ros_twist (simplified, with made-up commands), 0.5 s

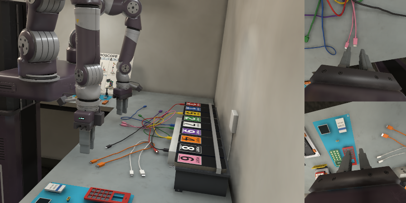R 275 -313 138, 0 0 -100, 1 100 0, 25. L 243 270 75, 0 1 -100, -40 -91 -1, 28. Base. Camera 558 -1113 523, -12 96 -26, 99 14 8

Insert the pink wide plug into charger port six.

right_twist: {linear: {x: 0.000, y: 0.001, z: 0.000}, angular: {x: 0.00, y: 0.00, z: 0.00}}
right_gripper: {position: 0.025}
left_twist: {linear: {x: 0.024, y: -0.010, z: -0.039}, angular: {x: 0.00, y: 0.00, z: 0.15}}
left_gripper: {position: 0.022}
cmd_vel: {linear: {x: 0.000, y: -0.001}, angular: {z: -0.001}}
